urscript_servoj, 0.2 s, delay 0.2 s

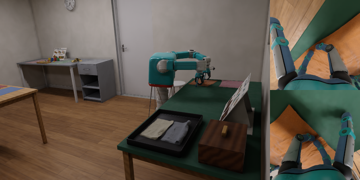R joints 93 22 -81 98 -93 82 118, 381 17 9, 1 0 -100, -92 40 -1, 0, tips 0 -9 119, 84 0 118, 0 3 114, -85 0 118. L joints 79 58 -74 104 -93 82 40, 469 221 12, 1 0 -100, 92 -39 1, 12, tips 0 11 122, 96 0 109, 0 -14 122, -95 0 110. Torso joints 321. Base. Camera 247 -2131 635, -24 92 -29, 97 23 -8
servoj([1.6155, 0.3844, -1.4179, 1.7166, -1.6193, 1.4314, 2.0675]) # right
rq_move(255) # right
set_thumb([0.000, -0.009, 0.119]) # right
set_index([0.084, 0.000, 0.118]) # right
set_middle([0.000, 0.003, 0.114]) # right
set_ring([-0.085, 0.000, 0.118]) # right
servoj([1.3784, 1.0051, -1.2968, 1.8205, -1.6201, 1.4390, 0.7016]) # left
rq_move(230) # left
set_thumb([0.000, 0.011, 0.122]) # left
set_index([0.096, 0.000, 0.109]) # left
set_middle([0.000, -0.014, 0.122]) # left
set_ring([-0.095, 0.000, 0.110]) # left
set_torso([0.321])
set_base([0.000, 0.000, 0.0000])

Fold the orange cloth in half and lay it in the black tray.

servoj([1.6161, 0.3841, -1.4178, 1.7140, -1.6182, 1.4322, 2.0656]) # right
set_thumb([0.000, 0.018, 0.099]) # right
set_index([0.079, 0.000, 0.121]) # right
set_middle([0.000, -0.026, 0.090]) # right
servoj([1.3789, 1.0049, -1.2967, 1.8195, -1.6192, 1.4396, 0.7007]) # left
rq_move(249) # left
set_thumb([0.000, 0.006, 0.123]) # left
set_middle([0.000, -0.011, 0.124]) # left
set_ring([-0.096, 0.000, 0.108]) # left
set_base([0.000, 0.000, -0.0003])
